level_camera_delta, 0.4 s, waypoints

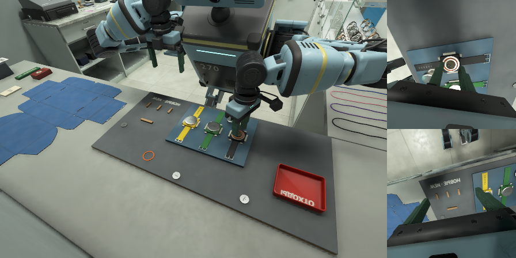R -115 313 647, 0 100 0, 89 0 -45, 110. L 129 428 413, 0 100 0, -74 0 -68, 35. Base. Camera 493, -4 71 70, 100 5 0

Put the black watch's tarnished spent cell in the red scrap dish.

R500500500 L500515503500500500496 B500500500
